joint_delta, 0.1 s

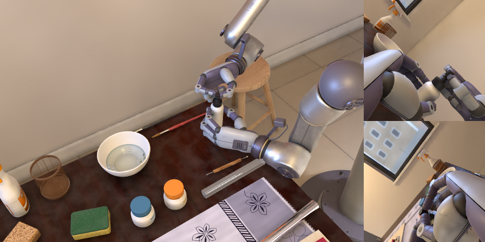R joints -13 65 79 115 47 -64, 589 194 167, -15 99 -5, 99 14 -6, 0, tips 17 39 117, 24 59 112, 6 32 79, -11 28 71. L joints 18 54 126 -45 -83 66, 589 186 113, 42 -90 -4, -90 -42 -11, 30, tips 17 -28 136, 25 -75 137, 5 -74 138, -14 -72 134. Camera 531 990 901, 14 -69 -71, -99 -12 -7

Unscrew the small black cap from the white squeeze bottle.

R499503488481500519500t504526472i499482488m500500500r500500500 L507498491474516510485t500471490i500515495m500513494r499505499
